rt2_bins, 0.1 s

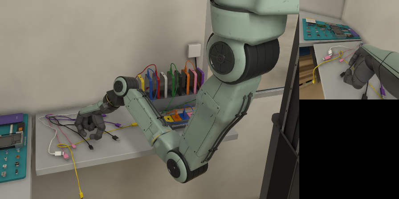R 492 -400 882, 16 19 -97, 82 -57 3, 6, tips 22 38 129, 24 74 131, 8 53 89, -13 48 80. Camera 285 672 1612, -2 -88 -47, -100 2 -1

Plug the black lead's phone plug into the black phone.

0 128 128 129 123 130 153 242 128 128 128 128 128 128 128 128 128 128 128 128
